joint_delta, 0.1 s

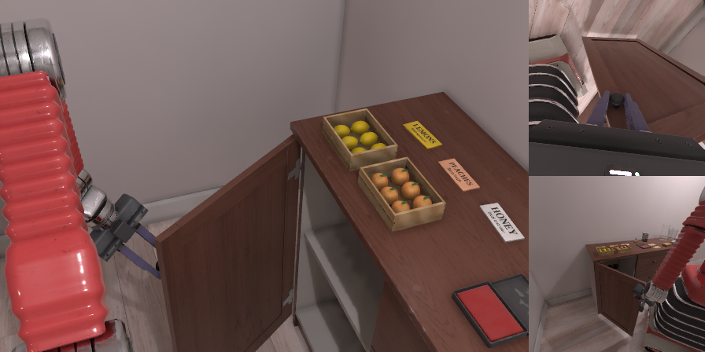R joints -45 51 108 130 -46 18, 456 226 223, 26 -52 -81, 88 -21 42, 34. Camera -203 -334 1190, 68 33 -65, 44 -90 0

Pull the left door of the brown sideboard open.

R491531400574470488466
